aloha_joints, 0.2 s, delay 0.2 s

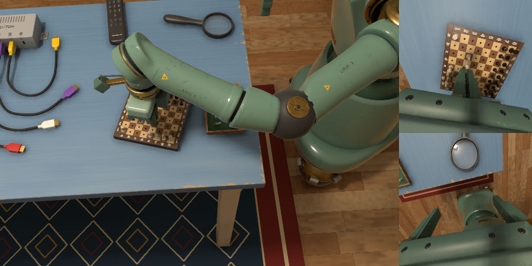R joints 141 4 -89 104 -94 104 -113, 409 54 914, 0 0 -100, 0 -100 0, 110. L joints 108 40 -71 67 128 -130 56, 679 324 822, 0 0 -100, -28 -96 0, 4. Torso joints 104. Camera 583 780 1600, -1 -47 -88, -100 6 -2
[1.888, 0.695, -1.246, 1.174, 2.227, -2.267, 0.982, 0.04, 2.467, 0.070, -1.559, 1.817, -1.634, 1.808, -1.976, 1.00, 0.104]

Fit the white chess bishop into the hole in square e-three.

[1.878, 0.700, -1.244, 1.182, 2.218, -2.258, 0.977, 0.00, 2.467, 0.070, -1.559, 1.817, -1.634, 1.808, -1.976, 1.00, 0.104]
